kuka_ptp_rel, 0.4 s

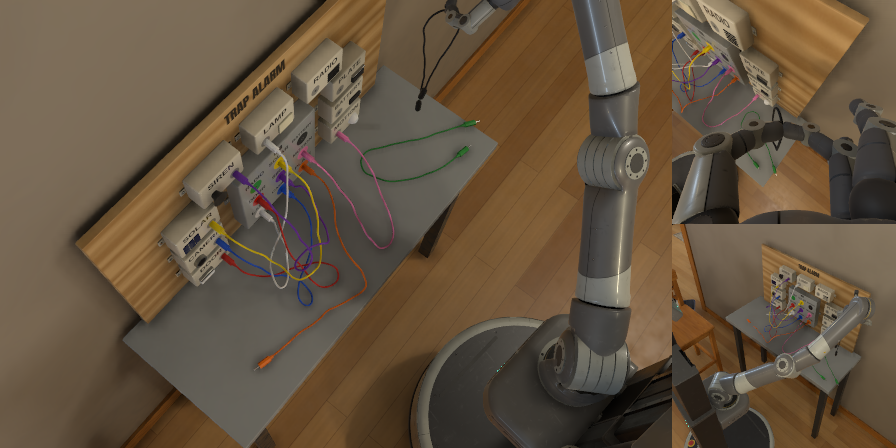R joints 52 60 122 32 159 -127 -86, 708 -234 405, 52 42 -74, 66 -75 3, 0, tips 0 -12 158, 30 94 177, 0 6 161, -30 94 176. Torso joints 496. Base. Camera 234 574 1490, 26 -28 -92, -70 -71 3

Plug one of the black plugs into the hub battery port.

; hold
